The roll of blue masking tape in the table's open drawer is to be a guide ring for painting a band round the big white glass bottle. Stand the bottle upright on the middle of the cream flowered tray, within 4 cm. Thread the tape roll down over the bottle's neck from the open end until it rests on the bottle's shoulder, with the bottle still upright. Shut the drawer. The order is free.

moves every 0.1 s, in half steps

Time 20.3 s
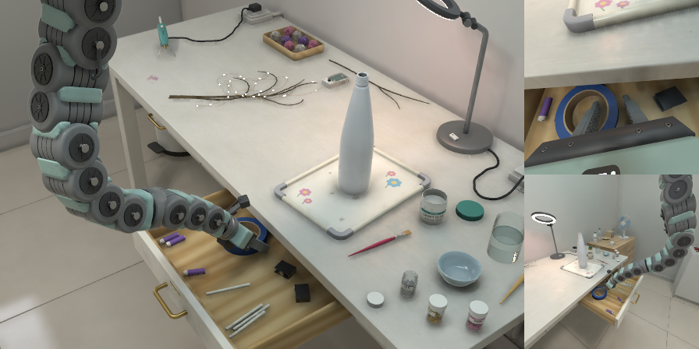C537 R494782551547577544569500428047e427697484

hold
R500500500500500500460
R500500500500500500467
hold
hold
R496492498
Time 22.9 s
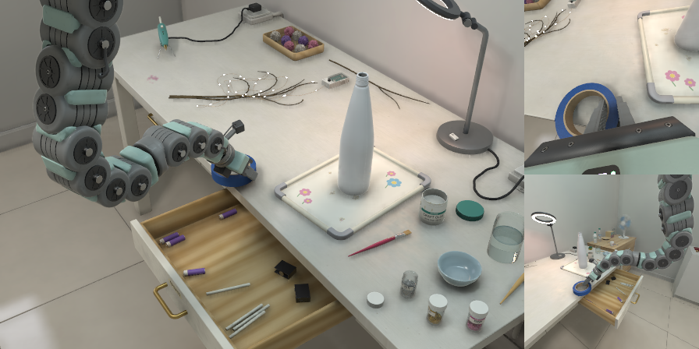C537 R488752586538577551580500441023e427691503

hold
hold
R500500500
hold
R500500500500500500523
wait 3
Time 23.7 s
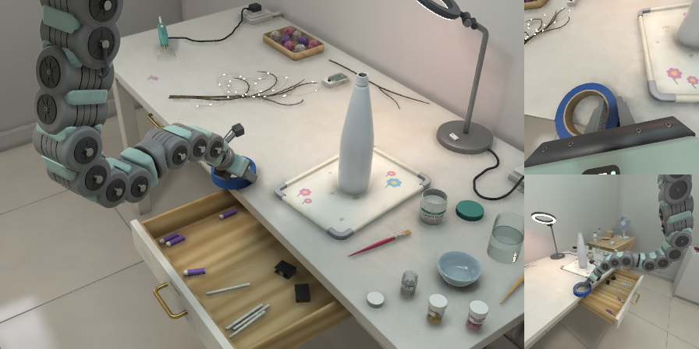C537 R488753586538577552581500441027e427692503

hold
hold
hold
hold
R498498499
R492486489
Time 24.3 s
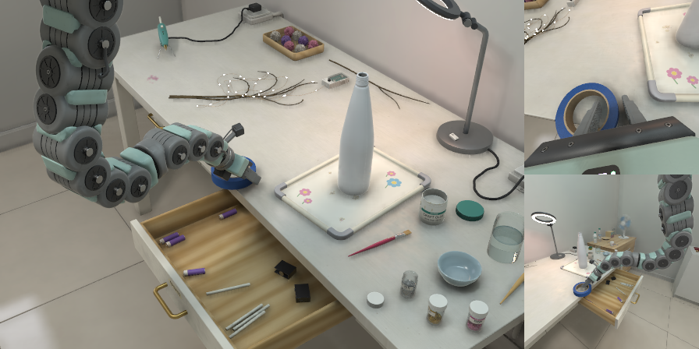C537 R487753586538577551581500441046e427692503

R484470479502500501460
R473450465504502502460
R462442455505506503460
R452450448512514508500
R450466452519522511460
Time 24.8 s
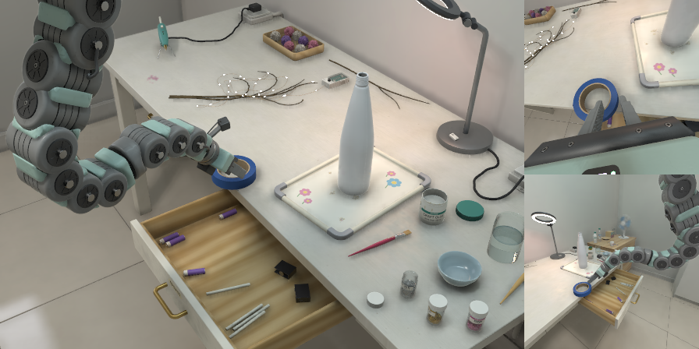C537 R478740576539575554576507436031e417686494

R449480454522528515465
R449486458522530515500
R451488459524530514500
R452494457524530514500e426460460
R454498456523528513500e442456455
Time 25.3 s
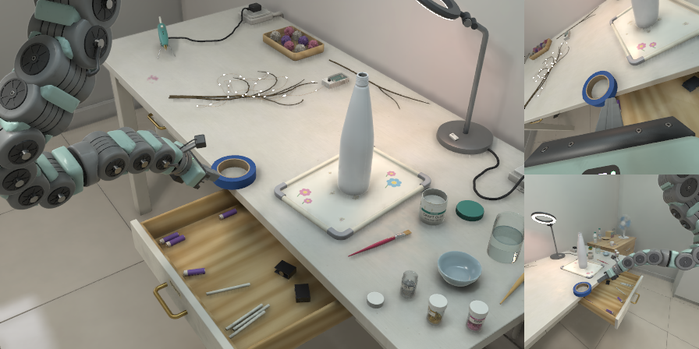C537 R465737565544569558555530422000e395678485

R458498462521526512500e452452462
R458502462519526511500e459440469
R456506463521526512500e463440476
R458506467519524511500e472448480
R471506473514518507500e478470485
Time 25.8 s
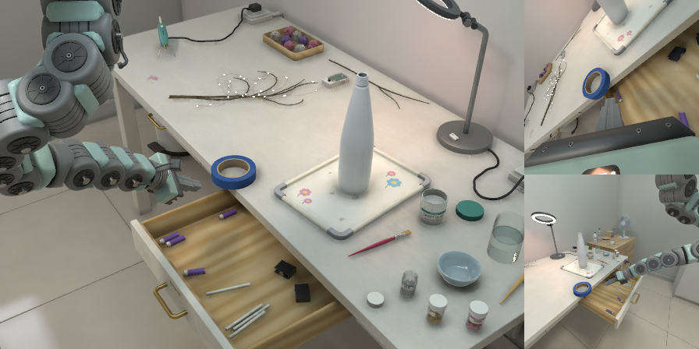C537 R456738556549564559535547419000e386664477

R481506484509512504500e488486488
R488508483507510503500e493496486
R488504488507508503500e500496482
R487504489507508503500e495496487
R486502493509508504500e489496495
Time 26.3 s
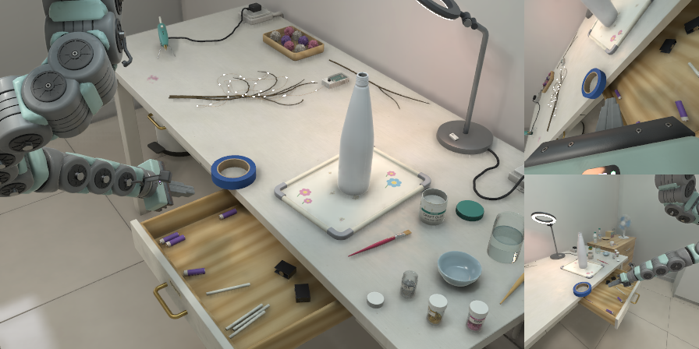C537 R452739552552562559525555420000e384662474

R484506488506508505500e484494501
R485508486506508505500
R491502487507510503500
R496498485508512502500e464494525
R487502485507508503500e452494535
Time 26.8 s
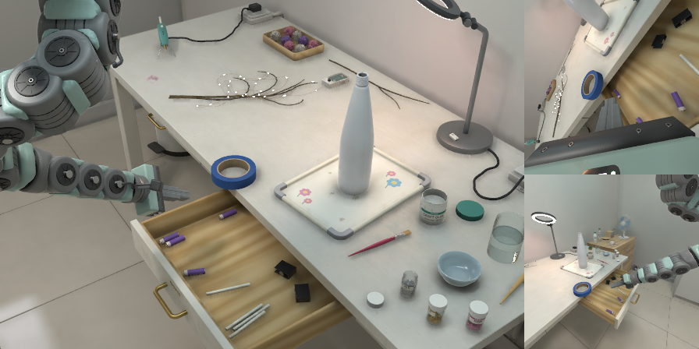C537 R449739549556559558517560422000e378660475

R475512488505506507500e454496531
R467518486506508510500e460496523
R468514483511512510500e461506508
R469516472515518510500e454516494
R457524464518524513500e447522486
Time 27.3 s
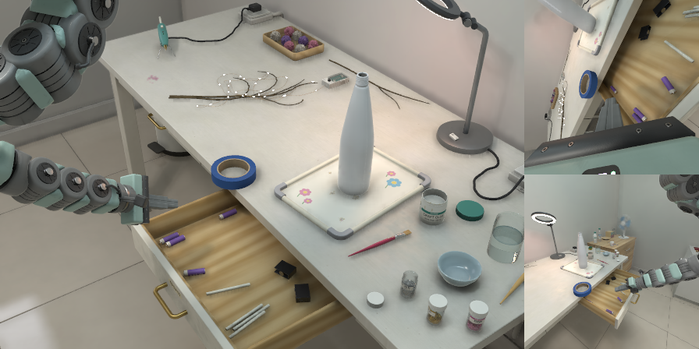C537 R441743543558558557503569427000e367661480

R458528462521524512500e449526482
R458532462521524512500e457524484
R457538460522526515500
R456540457522528515500
R454546456524530516500
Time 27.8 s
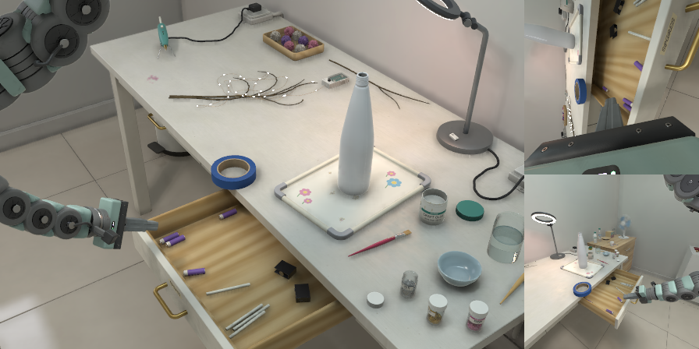C537 R429753533564555554479580444000e355667477

R452552453524530516500
R454560453524530516500
R457568455522530515500
R469580467518524513500
R484588481514516509500
